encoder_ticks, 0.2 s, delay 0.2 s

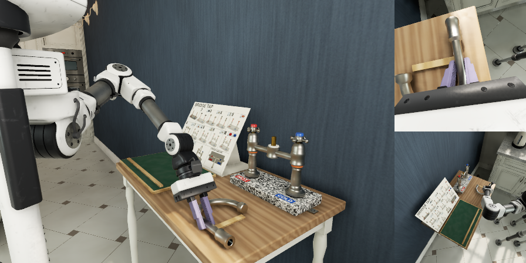R joints -30 113 112 139 79 23 -163, 454 -285 16, -22 -54 -81, -92 39 0, 20. Torso joints 536. Base. Camera -14 -577 372, 81 55 -20, 56 -83 -1
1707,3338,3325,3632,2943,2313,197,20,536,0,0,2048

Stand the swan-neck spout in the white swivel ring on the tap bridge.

1738,3355,3288,3605,2855,2401,204,0,536,0,0,2048
